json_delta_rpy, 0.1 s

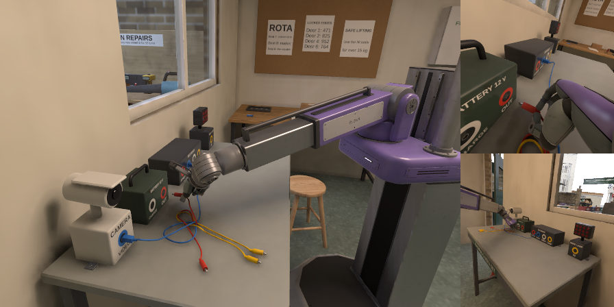R 776 73 40, 44 -12 -89, -25 -97 0, 0, tips 17 37 105, 19 56 103, 7 33 76, -8 30 69, -18 31 61. Base. Camera 733 864 514, -13 -92 -37, -99 13 3

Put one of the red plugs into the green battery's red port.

{"arm": {"position": {"x": 3.3, "y": -1.0, "z": 0.2}, "rotation": {"roll": 0.1, "pitch": 0.2, "yaw": -0.3}, "little": {"little_x": -0.3, "little_y": -0.1, "little_z": 1.0}}}
